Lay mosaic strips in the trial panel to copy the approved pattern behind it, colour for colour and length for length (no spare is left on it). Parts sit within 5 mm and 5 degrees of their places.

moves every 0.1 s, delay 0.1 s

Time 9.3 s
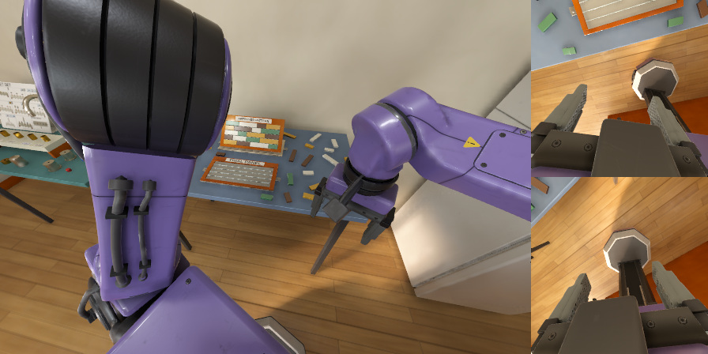C545 R539582297500600500582500442094e599534239 L448573359500600500581500442094e482509283 E535545

hold
R500497500 L500497500
R500491500e500491500 L500491500e500491500
R500481500e500482500 L500481500e500482500
R500472500e499473500 L500472500e499474500
R500466499e499469499 L500466499e499471499
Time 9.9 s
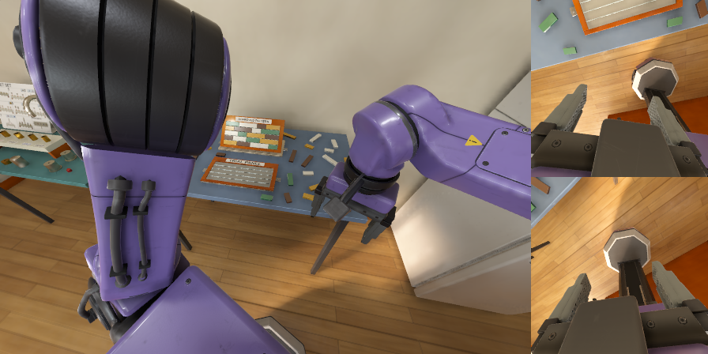C545 R539582297500600500582500442094e599534239 L448572359500600500581500442094e482509283 E535545

R500467499e499469499 L500467499e499470499
R500468499e499470500 L500468500e499470499
R500471500e500471500 L500470500e500471500
R500475500e501473501 L500475500e501472501
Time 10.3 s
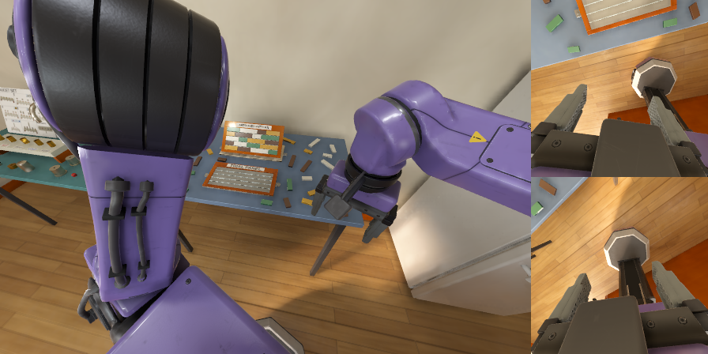C545 R539581297500600500582500442094e599534239 L448571359500600500581500442094e482509283 E535545

R500483500e501478501 L500483500e502476502
Re501487501
hold
hold
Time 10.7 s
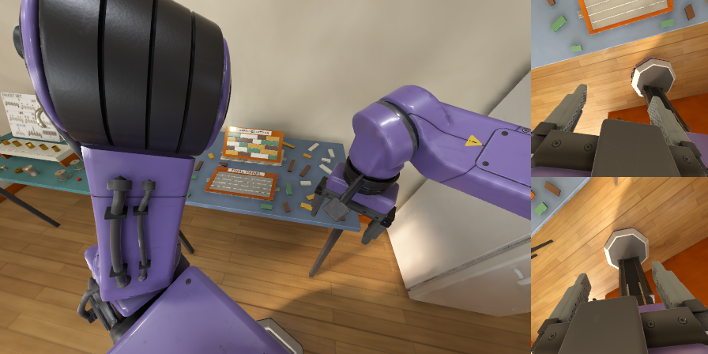C545 R539582297500600500582500442094e599534239 L448573359500600500581500442094e482509283 E535545

hold
E496501
E476504
R500499500 E445510
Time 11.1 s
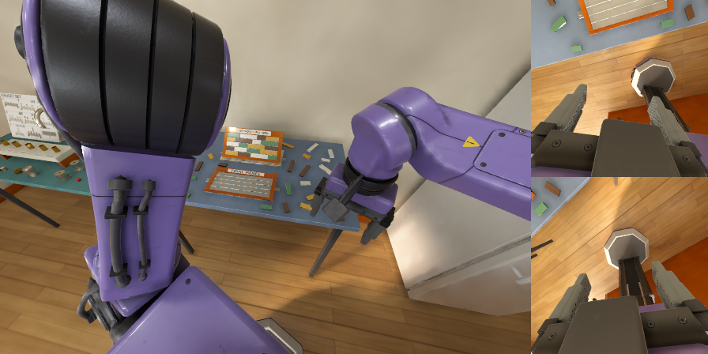C546 R539582298500600500582500443094e599534240 L447573359500600500582500443094e482509283 E535546

E412515
E390519
E388520
E407516
